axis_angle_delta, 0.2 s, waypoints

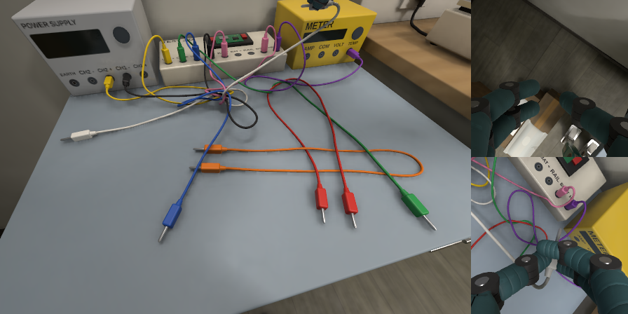R 486 -226 163, 47 1 -88, 72 -58 38, 0, tips 0 -6 143, 12 -4 142, -12 12 147. L 449 424 239, 13 31 -94, 53 -82 -19, 18, tips 0 18 146, 12 -18 147, -12 -17 147. Base. Head -15 52. Camera 180 -19 234, 59 -15 -79, -25 -97 0

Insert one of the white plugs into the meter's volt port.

right position: 1.0 -6.0 -2.0; rotation: -0.05 -0.48 -0.87 12.0; thumb: 0.0 1.7 -0.9; index: 0.0 -0.8 -0.4; middle: 0.0 -2.8 -1.4
left position: 0.0 0.0 0.0; gripper: 1.8; thumb: 0.0 0.0 0.0; index: 0.0 -0.1 0.0; middle: 0.0 0.0 0.0
base: 0.0 0.0 0.0
head: 0.2 0.0
